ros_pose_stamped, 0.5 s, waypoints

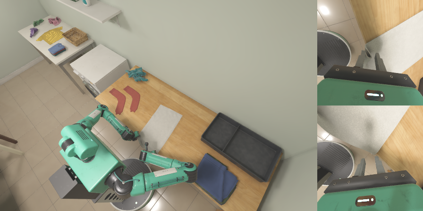R 362 -147 44, 37 0 -93, 76 -57 30, 30. L 387 83 45, 37 -1 -93, 82 -46 33, 30. Base. Camera 207 -496 1415, 35 41 -84, 66 -75 -8
right_pose: {position: {x: 0.3617, y: -0.1473, z: 0.0440}, orientation: {x: 0.871, y: 0.453, z: 0.169, w: 0.086}}
right_gripper: {position: 0.0298}
left_pose: {position: {x: 0.3866, y: 0.0826, z: 0.0451}, orientation: {x: 0.840, y: 0.509, z: 0.158, w: 0.101}}
left_gripper: {position: 0.0303}
base: {forward: 0.0000, left: 0.0000, turn_left: 0.000}

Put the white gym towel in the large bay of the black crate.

right_pose: {position: {x: 0.3289, y: -0.1500, z: 0.0540}, orientation: {x: 0.879, y: 0.458, z: 0.117, w: 0.059}}
right_gripper: {position: 0.0448}
left_pose: {position: {x: 0.3467, y: 0.0852, z: 0.0547}, orientation: {x: 0.853, y: 0.507, z: 0.104, w: 0.067}}
left_gripper: {position: 0.0453}
base: {forward: -0.0002, left: 0.0000, turn_left: 0.000}
